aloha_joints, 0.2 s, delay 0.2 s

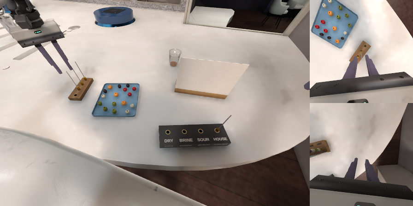R joints -66 147 60 42 115 -94 -162, 599 -395 177, 0 0 -100, -24 -97 0, 30. L joints 123 78 -112 80 -85 102 -118, 419 552 150, 1 0 -100, -87 50 -1, 32. Torso joints 400. Base. Head 20 51. Camera 142 26 443, 60 22 -77, 34 -94 0
[2.155, 1.359, -1.949, 1.399, -1.487, 1.776, -2.064, 0.25, -1.154, 2.557, 1.053, 0.727, 2.002, -1.648, -2.832, 0.23, 0.400, 0.000, 0.000, 0.000, 0.347, 0.883]

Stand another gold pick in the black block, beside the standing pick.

[2.008, 1.399, -1.985, 1.450, -1.501, 1.592, -2.054, 0.25, -1.154, 2.557, 1.053, 0.727, 2.002, -1.648, -2.832, 0.23, 0.400, 0.000, 0.000, 0.000, 0.346, 0.883]
